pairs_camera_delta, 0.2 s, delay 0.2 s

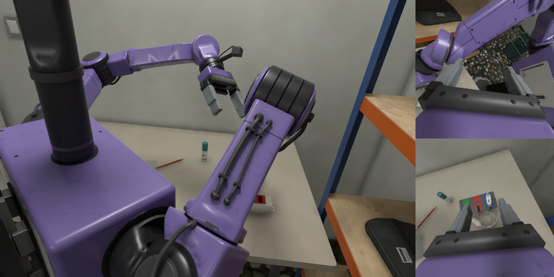R 178 17 953, 11 20 97, 98 15 -14, 61. L 59 -74 711, 34 87 -37, -72 -2 -70, 94. Base. Camera 1468, 6 -87 -49

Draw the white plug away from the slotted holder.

R: position x=+13 y=+16 z=+41 rotation rx=+0.5 ry=+0.5 rz=+0.3 grip=-19 | L: position x=+0 y=+0 z=+0 rotation rx=+0.0 ry=+0.0 rz=+0.0 | base forward=+0 left=+0 turn_left=+0.0
